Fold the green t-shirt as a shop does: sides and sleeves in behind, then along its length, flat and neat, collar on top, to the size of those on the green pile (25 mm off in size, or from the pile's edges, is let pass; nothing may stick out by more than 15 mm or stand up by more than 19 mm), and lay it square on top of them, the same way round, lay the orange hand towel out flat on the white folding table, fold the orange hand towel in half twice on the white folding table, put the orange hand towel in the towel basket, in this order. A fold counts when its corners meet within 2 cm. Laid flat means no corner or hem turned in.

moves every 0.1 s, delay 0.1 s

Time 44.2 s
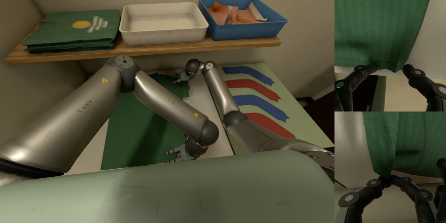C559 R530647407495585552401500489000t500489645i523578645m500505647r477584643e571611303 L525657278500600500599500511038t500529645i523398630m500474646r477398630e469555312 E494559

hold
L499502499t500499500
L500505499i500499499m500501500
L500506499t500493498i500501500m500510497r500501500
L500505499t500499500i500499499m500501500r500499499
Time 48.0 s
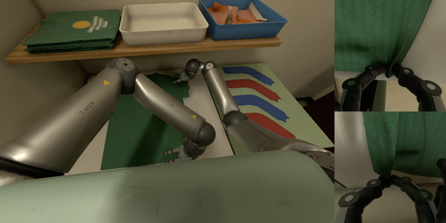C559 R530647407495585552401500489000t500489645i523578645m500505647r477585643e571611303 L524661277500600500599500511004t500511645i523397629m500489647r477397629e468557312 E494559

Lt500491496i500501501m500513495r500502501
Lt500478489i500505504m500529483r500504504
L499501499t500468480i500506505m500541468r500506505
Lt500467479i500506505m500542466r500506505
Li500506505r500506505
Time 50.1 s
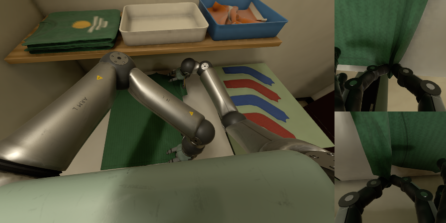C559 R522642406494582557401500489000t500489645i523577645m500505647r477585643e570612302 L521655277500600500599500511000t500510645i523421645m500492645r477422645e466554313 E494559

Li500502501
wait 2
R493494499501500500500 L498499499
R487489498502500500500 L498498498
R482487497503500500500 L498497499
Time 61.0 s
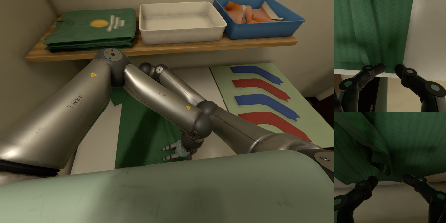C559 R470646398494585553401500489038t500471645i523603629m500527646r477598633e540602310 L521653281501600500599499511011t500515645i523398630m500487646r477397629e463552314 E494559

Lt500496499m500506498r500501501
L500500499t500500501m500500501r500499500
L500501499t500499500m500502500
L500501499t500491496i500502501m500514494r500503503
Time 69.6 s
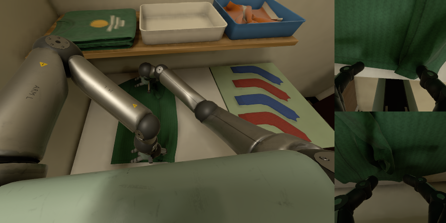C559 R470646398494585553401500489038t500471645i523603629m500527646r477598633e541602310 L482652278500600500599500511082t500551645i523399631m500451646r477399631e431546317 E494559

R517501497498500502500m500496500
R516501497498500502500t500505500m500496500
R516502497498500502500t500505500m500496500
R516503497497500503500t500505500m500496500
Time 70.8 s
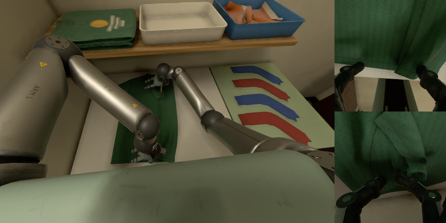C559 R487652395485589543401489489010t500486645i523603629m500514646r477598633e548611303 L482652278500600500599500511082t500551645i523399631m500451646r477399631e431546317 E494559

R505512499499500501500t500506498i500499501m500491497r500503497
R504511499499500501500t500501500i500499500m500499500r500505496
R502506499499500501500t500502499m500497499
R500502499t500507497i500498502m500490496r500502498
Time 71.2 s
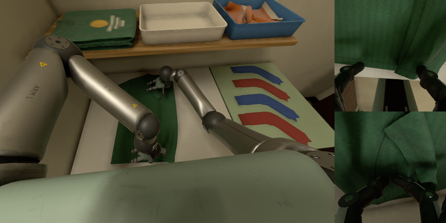C559 R489658395484590541401487489001t500490644i523602629m500508645r477598633e550612303 L482652278500600500599500511082t500551645i523399631m500451646r477399631e431546317 E494559

Rt500500501i500502498m500500501r500503497
Rt500504498i500502498m500493497r500500499
Rt500497501i500504496m500504502r500504496
Rr500504496
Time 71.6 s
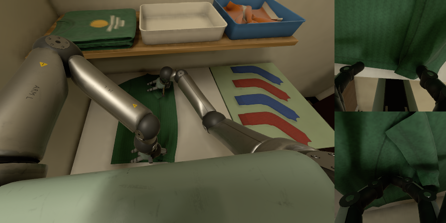C559 R489658395483590541402486489000t500491644i523598633m500506645r477598634e550612303 L482652278500600500599500511082t500551645i523399631m500451646r477399631e431546317 E494559

R500500500t500497501i500503498r500507494
hold
R500501500i500504496r500504496
Ri500503497
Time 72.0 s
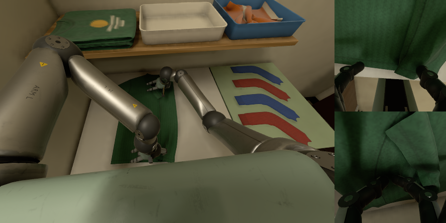C559 R489659396483590541402486489003t500489644i523600631m500510646r477602629e550612303 L482652278500600500599500511082t500551645i523399631m500451646r477399631e431546317 E494559

R500500500i500502498
R500500500
R500501500
hold
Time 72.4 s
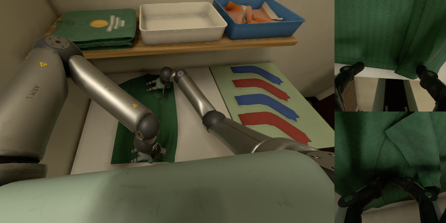C559 R489660396483590541402486489004t500489644i523602629m500510646r477602629e550612303 L482652278500600500599500511082t500551645i523399631m500451646r477399631e431546317 E494559

R500500499
R500500499
hold
Rt500500501
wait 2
R500500500
Rt500499500
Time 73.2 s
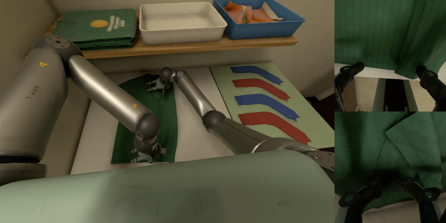C559 R489660396483590541402486489003t500489645i523602629m500510646r477602629e550611303 L482652279500600500599500511082t500551645i523399631m500451646r477399631e431546317 E494559

hold
R499501499
hold
hold
Rt500498501
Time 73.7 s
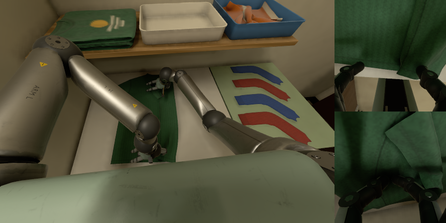C559 R489660397483590541401486489003t500489645i523602629m500510646r477602629e550611304 L482652279500600500599500511082t500551645i523399631m500451646r477399631e431546317 E494559

hold
hold
Rt500495501m500503500
R498501499t500491501m500506500
R497500499t500486500m500509500
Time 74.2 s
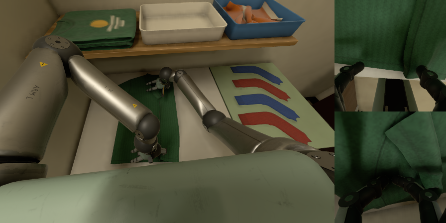C559 R489660397483590541401486489004t500488645i523602629m500510646r477602629e550611304 L482652279500600500599500511082t500551645i523399631m500451646r477399631e431546317 E494559

R497500499t500481500m500511500
R497501499t500478499m500512500
R498501499t500476499m500513500
R498501498t500476498m500513500
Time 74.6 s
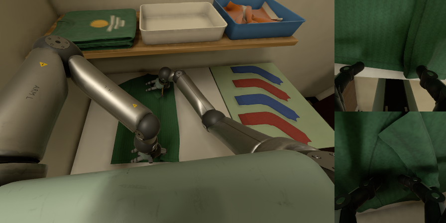C559 R487660397483590541402486489032t500473644i523602629m500522646r477602629e549611304 L482652279500600500599500511082t500551645i523399631m500451646r477399631e431546317 E494559

R498502498t500476498m500514500
R498502499t500477498m500512500
R498502499500500499500t500478498m500512500
R498501499t500479498m500512500
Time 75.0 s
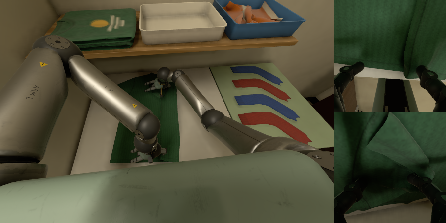C559 R486660397483590541401487489065t500453642i523602629m500536646r477602629e548610304 L482652279500600501599500511082t500551645i523399631m500451646r477399631e431546317 E494559

R498501499500500499500t500481498m500512500
R498502499500500499500t500483498m500512500
R498501498500500499500t500485498m500512500
R498500498500500499500t500486499m500512500
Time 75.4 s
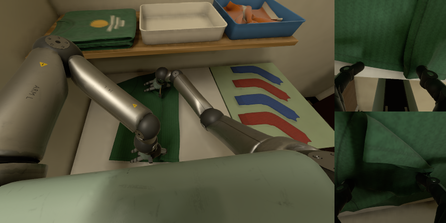C559 R484660396486590541401489489103t500431641i523602629m500551647r477602629e547609305 L482652279500600500599500511082t500551645i523399631m500451646r477399631e431546317 E494559

R498501499500500499500t500489499m500511500
R497501499t500497501
R497500499500500500500t500503502
R497500499500500500500t500507503
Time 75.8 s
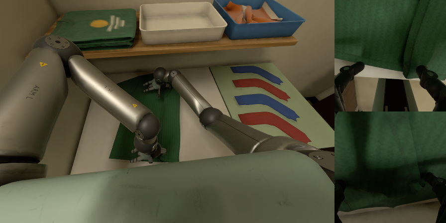C559 R483660396487590541401491489125t500420640i523602629m500563647r477602629e546609306 L482652279500600500599500511082t500551645i523399631m500451646r477399631e431546317 E494559

R497501499500500500500t500509504
R496501499500500500500t500510504
R496501499500500500500t500512505
R496501498500500500500t500513505
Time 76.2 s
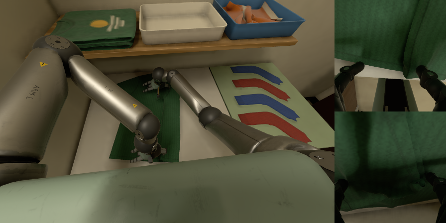C559 R482660396489590541401492489122t500424642i523602629m500564647r477602629e545608306 L482652279500600501599500511082t500551645i523399631m500451646r477399631e431546317 E494559

R497501498t500513504
R497502499t500512503
R497502499500500501500t500511502
R496502498t500510502
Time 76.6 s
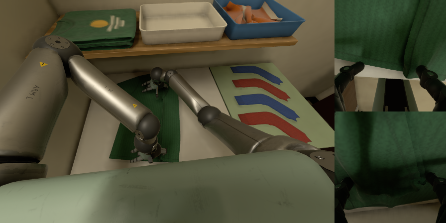C559 R481660396490590541401494490114t500433645i523602629m500564647r477602629e544607307 L482652279500600501599500511082t500551645i523399631m500451646r477399631e431546317 E494559

R496502498500499501500
R496502498
R496502498500500501500
R496501498
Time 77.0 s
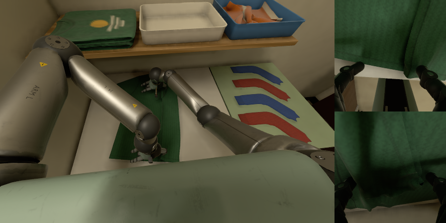C559 R479660396491590542401495489110t500436646i523602629m500564647r477602629e543607307 L482652279500600500599500511082t500551645i523399631m500451646r477399631e431546317 E494559

R496501498t500505501
R496502498500500501500t500504501
R496501498t500503500
R496501498t500502500
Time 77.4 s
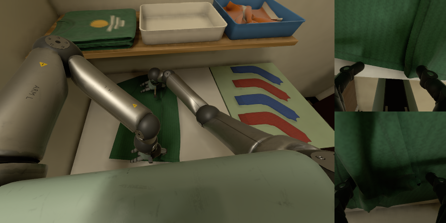C559 R478660396491590542401495489109t500437646i523602629m500564647r477602629e542606307 L482652279500600500599500511082t500551645i523399631m500451646r477399631e431546317 E494559

R497501499
R497501499t500501500
R497501499499500500500t500501500
R496501498t500501500
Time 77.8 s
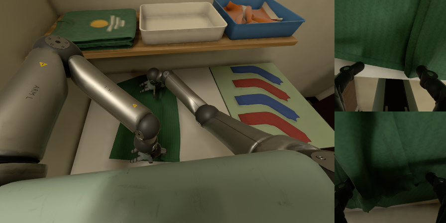C559 R477660396491590542401495489110t500436645i523602629m500564647r477602629e542606307 L482652279500600500599500511082t500551645i523399631m500451646r477399631e431546317 E494559

R496501498t500501500
R497500498
hold
Rt500501501
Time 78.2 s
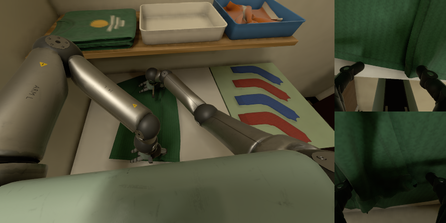C559 R475660395492591541401496489111t500435645i523602629m500564647r477602629e540605308 L482652279500600500599500511082t500551645i523399631m500451646r477399631e431546317 E494559

hold
hold
R500491498501500500500
R500483498502499499500
R500479497503499499500t500500499
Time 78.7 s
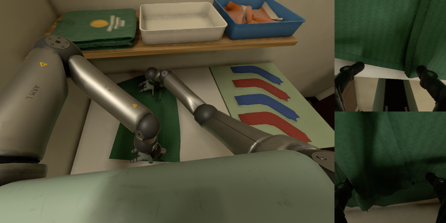C559 R475657395492590542401497489111t500436645i523602629m500564647r477602629e540605307 L482652278500600500599500511082t500551645i523399631m500451646r477399631e431546317 E494559

R501479496502500499500t500499500
R501480495502500499500
R501482494502500499500t500499500
R503485491
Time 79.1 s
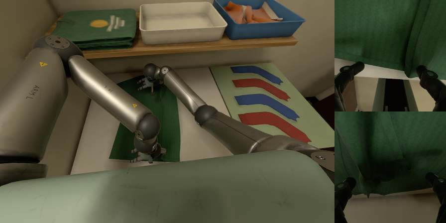C559 R475649393494589545401499488112t500435645i523602629m500564647r477602629e541607306 L482652278500600500599500511082t500551645i523399631m500451646r477399631e431546317 E494559

R505486488
R509487485
R511488483
R513490480
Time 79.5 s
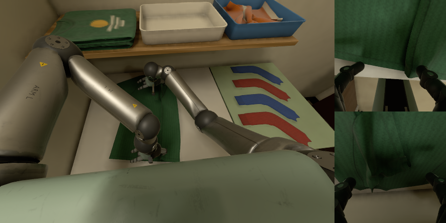C559 R478644388494589546401499488112t500435645i523602629m500564647r477602629e541610303 L482652278500600500599500511082t500551645i523399631m500451646r477399631e431546317 E494559

R514491479
R516493478
R516495479
R515497479
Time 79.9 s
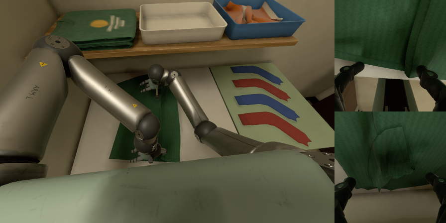C559 R486641378494589546401499488112t500435645i523602629m500564647r477602629e541619292 L482652279500600500599500511082t500551645i523399631m500451646r477399631e431546317 E494559

R514498480
R509499487
hold
hold
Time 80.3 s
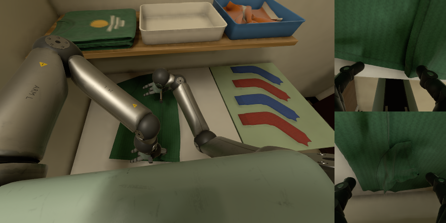C559 R489640373494589546401499488112t500435645i523602629m500564647r477602629e541623286 L482652279500600500599500511082t500551645i523399631m500451646r477399631e431546317 E494559

hold
hold
hold
R504499507t500504500m500497500
R508499516t500507500m500493500
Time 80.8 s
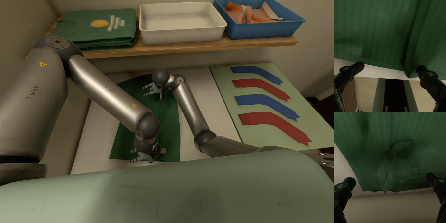C559 R489640374494589546401499488111t500435645i523602629m500564647r477602629e541622287 L482652279500600500599500511082t500551645i523399631m500451646r477399631e431546317 E494559

R510500520t500510500m500490500
R510501520t500510500m500489500
R510500520m500489500
R511501521t500506500m500489500
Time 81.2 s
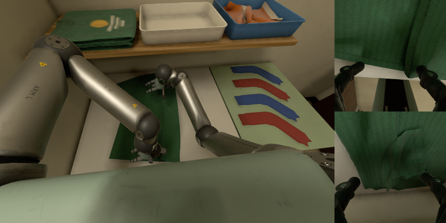C559 R493641382494589545401499489091t500444645i523602629m500553647r477602629e544619293 L482652279500600500599500511082t500551645i523399631m500451646r477399631e431546317 E494559

R512501523501500499500t500505500m500488500
R512502525t500506500m500490500
R512503526t500508500m500495500
R512503526t500509500m500496500
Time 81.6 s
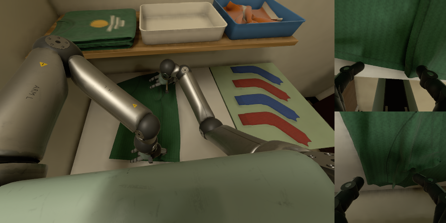C559 R498642392495589546401500489075t500449645i523602629m500542647r477602629e547615299 L482652279500600500599500511082t500551645i523399631m500451646r477399631e431546317 E494559

R512503525t500509500m500498500
R511504524t500500499i500500501m500493499r500500501
R511505524t500512499i500496504m500476495r500497503
R511506524t500501500i500499500m500501500r500500501
